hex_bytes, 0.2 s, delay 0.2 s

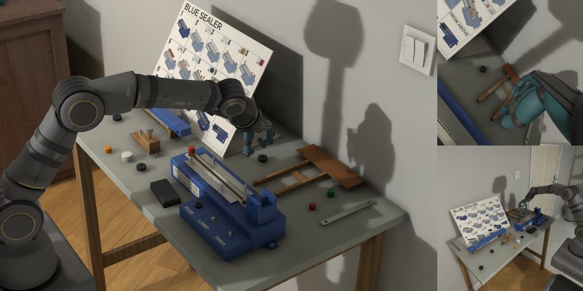R 88 900 1381, -1 100 0, 73 0 69, 17, tips 14 19 90, 14 60 92, 5 37 63. Base. Camera 1018, 0 54 84, 100 0 0

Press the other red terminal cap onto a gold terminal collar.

6238FC8D47F67F9960C89800800800800800800800800800800800800
